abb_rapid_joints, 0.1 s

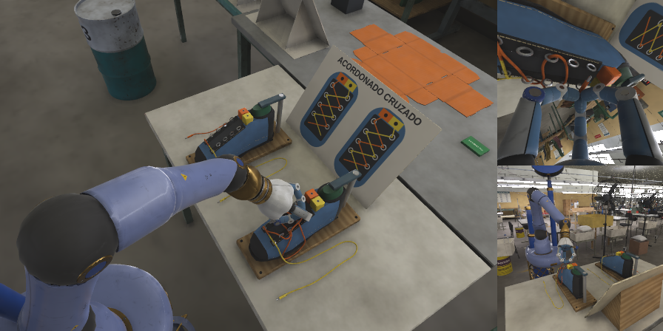R joints 29 20 46 118 -81 38 89, 591 -3 155, 62 -29 -73, 73 -12 67, 0, tips 0 -10 133, 9 5 133, -3 2 133. Torso joints 454. Base. Camera 279 -277 856, 31 53 -79, 86 -50 0
MoveAbsJ [29.3,20.0,46.4,118.1,-81.2,38.2,88.8], vmax, fine, tool0;
g_MoveTo 0.0;
Set_thumb [0.0,-10.0,133.0];
Set_index [8.7,5.0,132.5];
Set_middle [-3.1,2.4,133.1];
Set_torso [454.4];
Set_base [0.0,0.0,0.0];

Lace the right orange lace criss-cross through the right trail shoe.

MoveAbsJ [27.0,22.6,46.2,115.1,-78.8,43.5,86.5], vmax, fine, tool0;
Set_thumb [0.0,-6.3,130.7];
Set_index [5.7,3.7,130.1];
Set_middle [1.2,-0.6,129.8];
